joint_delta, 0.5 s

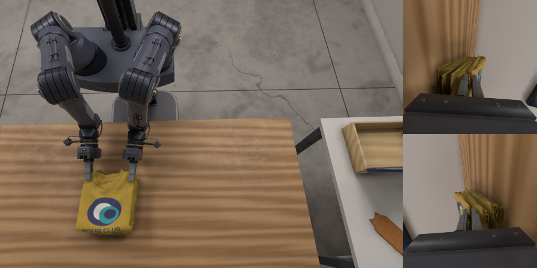R joints -25 79 -23 115 -162 79 96, 551 -125 880, 96 -2 -28, -28 2 -96, 8. L joints -19 78 -9 109 11 -77 -99, 566 44 880, 95 -14 -28, 28 -2 96, 8. Torso joints 594. Base. Camera 786 246 1892, -36 8 -93, 7 100 6

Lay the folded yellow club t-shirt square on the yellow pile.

R494476498511498487495531 L493478501511505512497530 B500500500
